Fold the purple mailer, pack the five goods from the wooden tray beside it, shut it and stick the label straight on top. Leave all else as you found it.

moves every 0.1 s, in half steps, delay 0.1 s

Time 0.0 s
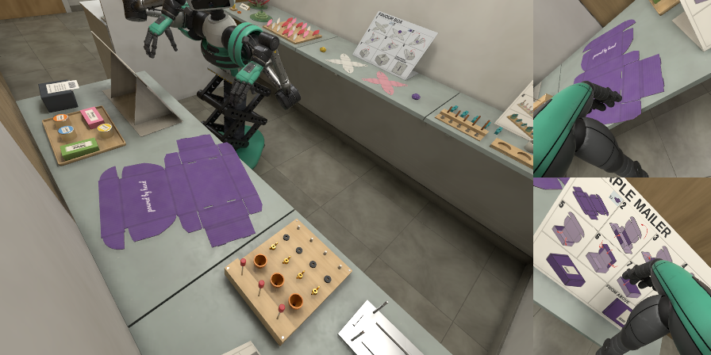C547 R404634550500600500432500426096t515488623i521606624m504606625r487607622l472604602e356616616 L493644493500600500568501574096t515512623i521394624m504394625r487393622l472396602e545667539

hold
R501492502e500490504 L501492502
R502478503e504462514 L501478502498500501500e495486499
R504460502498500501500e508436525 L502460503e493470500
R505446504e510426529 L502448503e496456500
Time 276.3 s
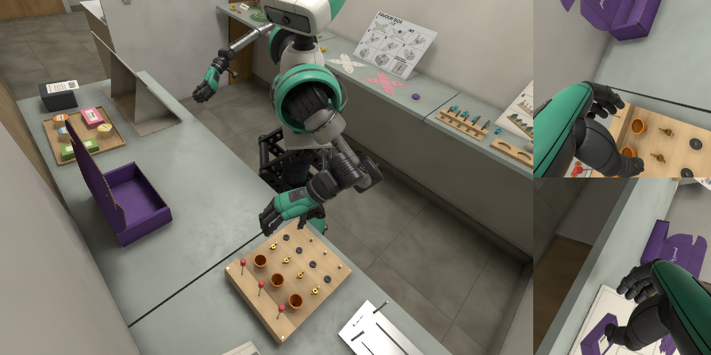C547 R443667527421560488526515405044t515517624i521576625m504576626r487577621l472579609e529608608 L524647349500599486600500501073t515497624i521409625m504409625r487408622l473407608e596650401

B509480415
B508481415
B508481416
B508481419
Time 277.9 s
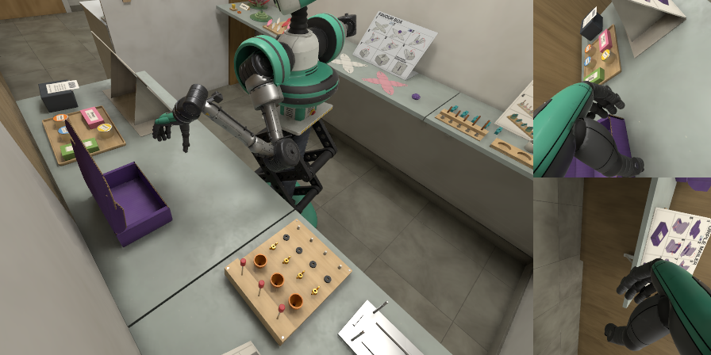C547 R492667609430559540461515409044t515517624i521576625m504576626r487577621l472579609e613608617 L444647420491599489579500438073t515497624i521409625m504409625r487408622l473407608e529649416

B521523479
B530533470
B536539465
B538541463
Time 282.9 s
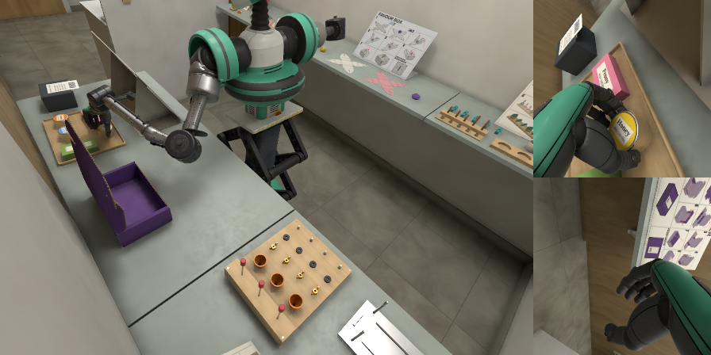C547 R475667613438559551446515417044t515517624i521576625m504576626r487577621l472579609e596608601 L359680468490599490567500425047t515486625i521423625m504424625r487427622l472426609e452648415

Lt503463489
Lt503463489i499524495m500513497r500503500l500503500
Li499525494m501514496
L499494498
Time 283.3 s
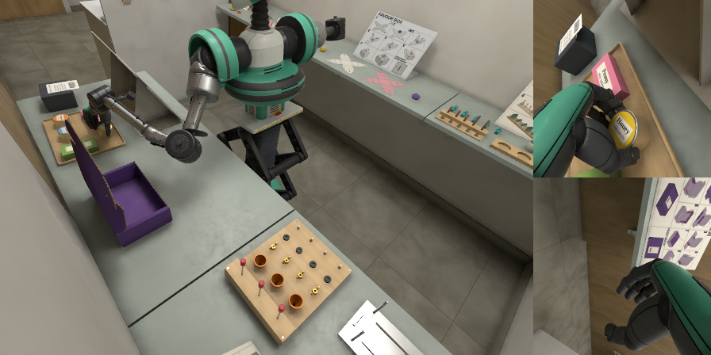C547 R475667613438559551446515417044t515517624i521576625m504576626r487577621l472579609e596608601 L360680468490599490567500425046t515483624i521422626m503424625r487430622l472427609e452648415

L498464489
L503430477
L514416450
L529420423
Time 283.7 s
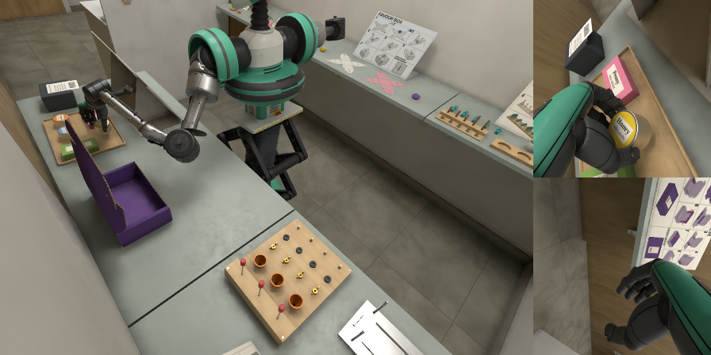C547 R475667614438560551446515417044t515517624i521576625m504576626r487577621l472579609e596608601 L361668463489599490567500425046t515484624i521422625m504424625r487431622l472429609e452646414

L546436405
L559452400
L571472400
L579488402
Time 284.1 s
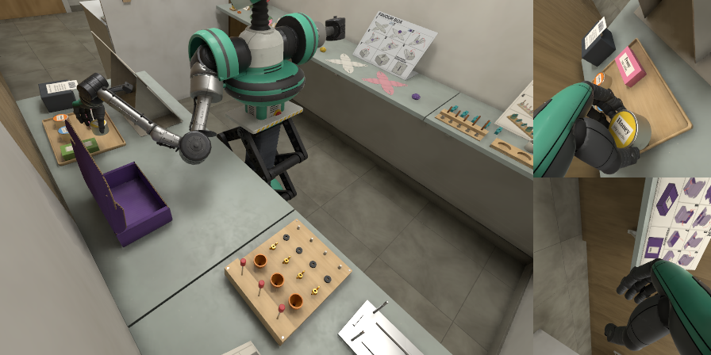C547 R475667613438559551446515417044t515517624i521576625m504576626r487577621l472579609e596608601 L370658445489599491567501425046t515484624i521422625m504424625r487431622l472429609e461646413

L584496402
L587498403e583496511
L588500404
L587500403
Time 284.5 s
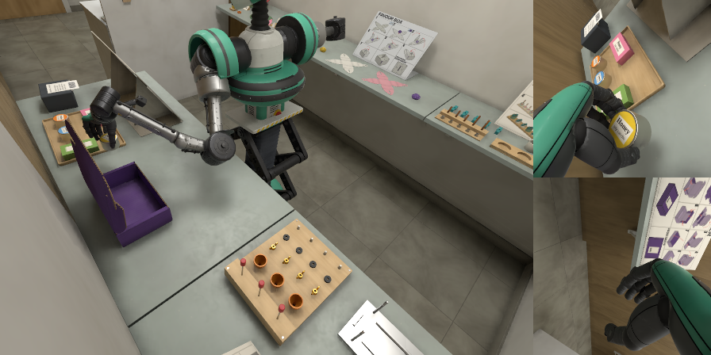C547 R475667613438560551446515417044t515517624i521576625m504576626r487577621l472579609e596608601 L388657425489599491567501425046t515484624i521422625m504424625r487431622l472429609e478648415

L587498403501498497500
L587498403
L586500405
L586500405
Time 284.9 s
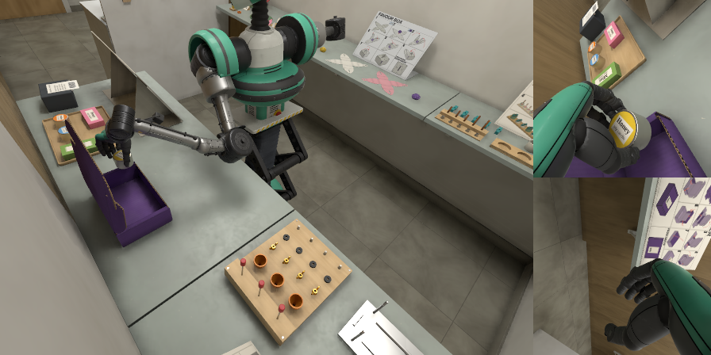C547 R475667613438559551446515417044t515517624i521576625m504576626r487577621l472579609e596608601 L406657405489599491567501426046t515484624i521422625m504424625r487431622l472429609e491646419

L587500403
L584504406t502464489
L576512416
L562518431
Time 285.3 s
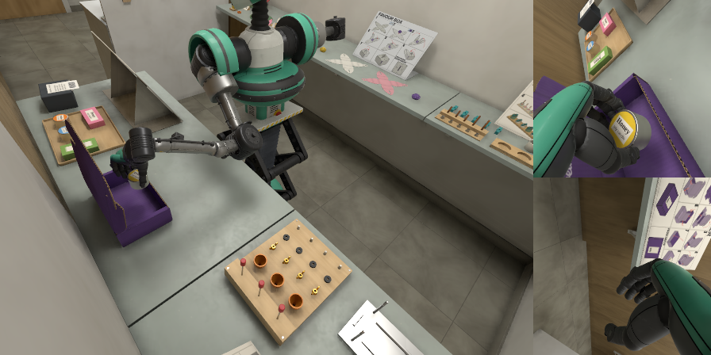C547 R475667613438559551446515417044t515517624i521576625m504576626r487577621l472579609e596608601 L423658386489599491567501426046t515484624i521422625m504424625r487431622l472429609e498642420

L537514460
L512506486
hold
hold
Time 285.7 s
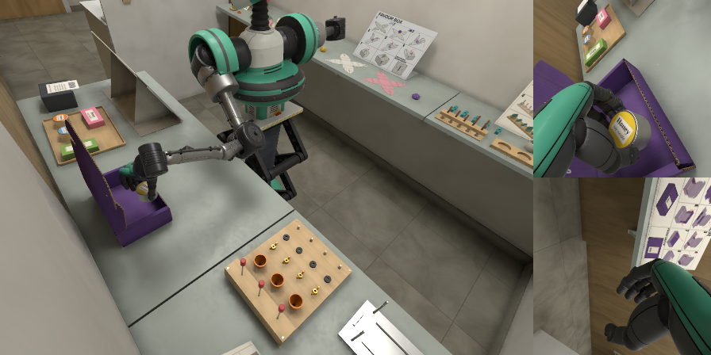C547 R475667613438559551446515417044t515517624i521576625m504576626r487577621l472579609e596608601 L430660379489599491567500426046t514484624i521422625m504424625r487431622l472429609e500640420

L499528498
L498558497500502500500
L498574497
L496570498500502500500
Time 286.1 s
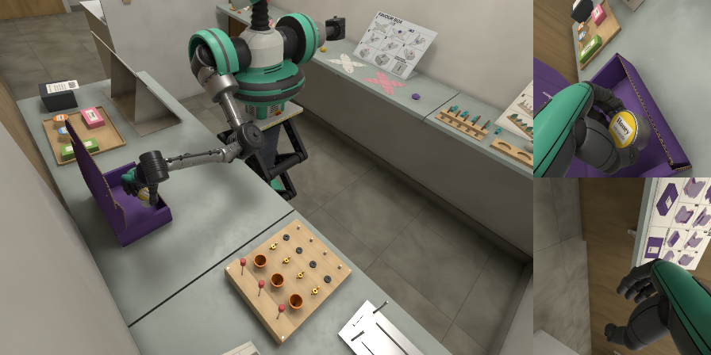C547 R475667613438559551446515417044t515517624i521576625m504576626r487577621l472579609e596608601 L429668378490599491567500425046t514484624i521422625m504424625r487431622l472429609e500642421

L498552501
L500530500
L502520499
L500516500
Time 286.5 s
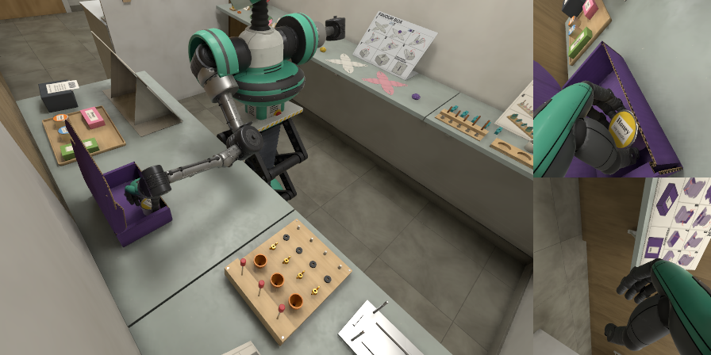C547 R475667613438559551446515417044t515517624i521576625m504576626r487577621l472579609e596608601 L429678378490599491566500425046t514484624i521422625m504424625r487431622l472429609e499646423

L501510502
hold
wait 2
Lt501481496i500513498m501507498
Lt499500500i500501500m500501500
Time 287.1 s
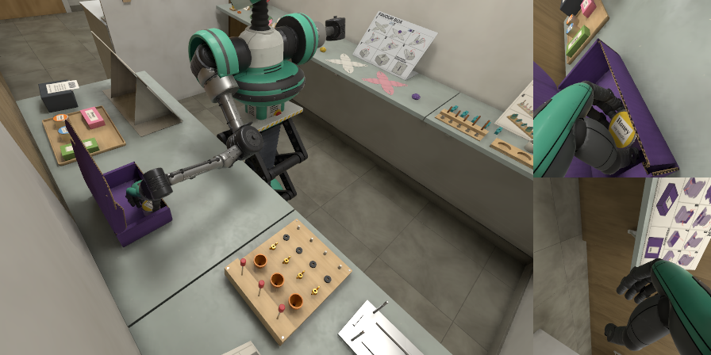C547 R475667613438559551446515417044t515517624i521576625m504576626r487577621l472579609e596608601 L429680378490599491566500425046t514484624i521422625m504424625r487431622l472429609e499646424

Lt500501500i500499500m500499500r500499500l500499500
Lt500501500i499498500m500498500r500498500l500498500
Lt501500500i500498500m500498500r500497500l500497500
Lt500501500i500497500m500497500r500496500l500496500
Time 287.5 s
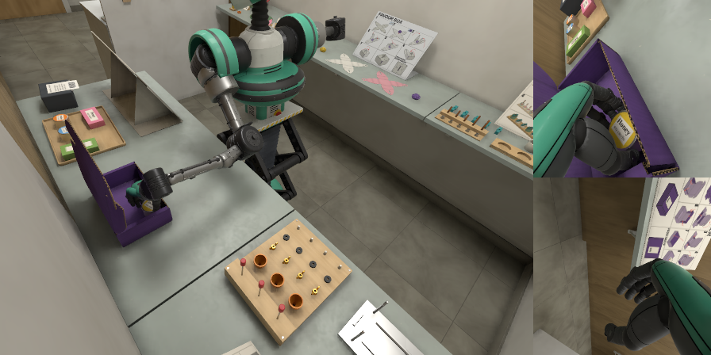C547 R475667613438559551446515417044t515517624i521576625m504576626r487577621l472579609e596608601 L429680378490599491566500425051t514487624i521420626m504422626r487430622l472428609e499646424

Lt501508500i500492500m500492500r500488500l500487500
Lt501512500i500488500m500488500r500486500l500483499
Lt501515500i500485500m500484500r500483500l500482497
Lt500514500i500486500m500486500r500482499l500487496
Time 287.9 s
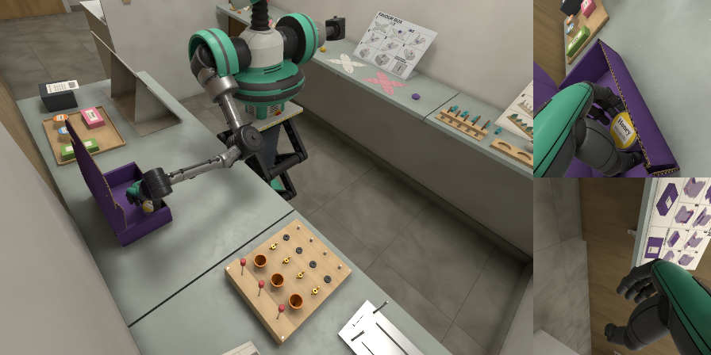C547 R475667613438559551446515417044t515517624i521576625m504576626r487577621l472579609e596608601 L429680378490599491566500425066t515493625i521412626m504414626r487419622l472414610e499646424

Lt500511499i500493499m500492499l500492497
L500500500t500507499i500500499
Lt500503499i500502500
hold
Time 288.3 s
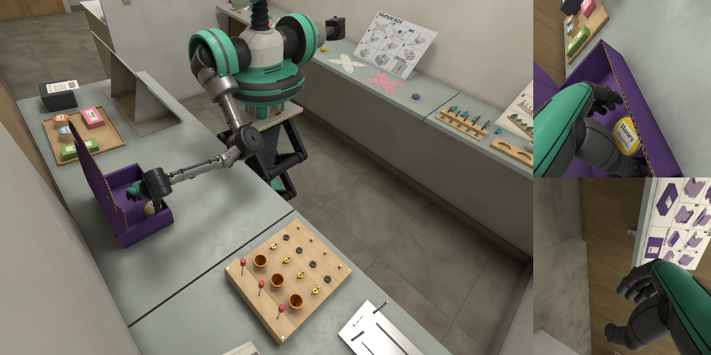C547 R475667613438559551446515417044t515517624i521576625m504576626r487577621l472579609e596608601 L429680378490599491566500425092t515507624i521400625m504401625r487401621l472401605e499646424

L498488501t500499500
L497468502
L488442512t500498500
L474422527498500501500
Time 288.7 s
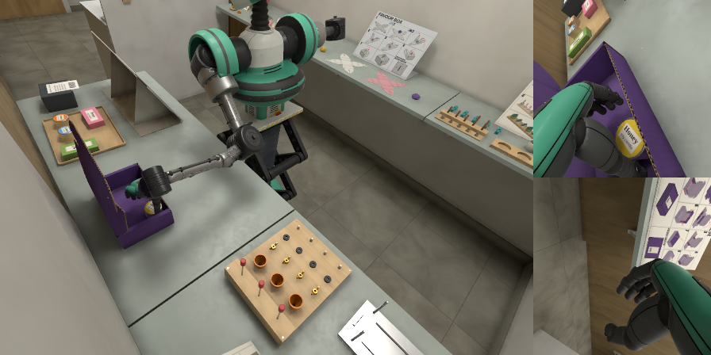C547 R475667613438559551446515417044t515517624i521576625m504576626r487577621l472579609e596608601 L429677378490599491566500425092t515508624i521401625m504401625r487401621l472401605e499646423

L452428552496500505500t500499500
L425454577492500510500
L409476593491500512500
L403484599489500513500e472534512
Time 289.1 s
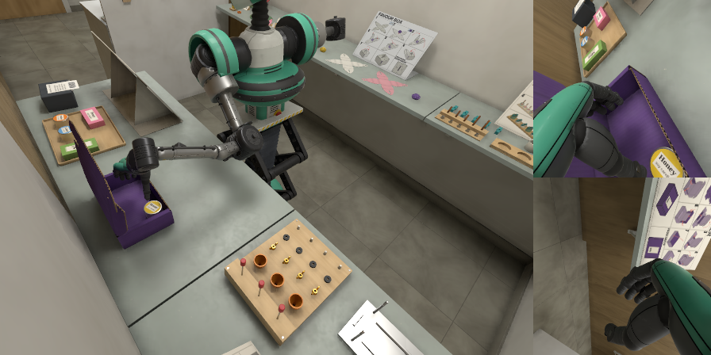C547 R475667613438559551446515417044t515517624i521576625m504576626r487577621l472579609e596608601 L416663391486598486566499425090t515506624i521401625m504401625r487401621l472401605e498646423

L402488597489500513500e465532507
L401488596491500512500e457526498
L399490592493500511500
L394494588495500508500
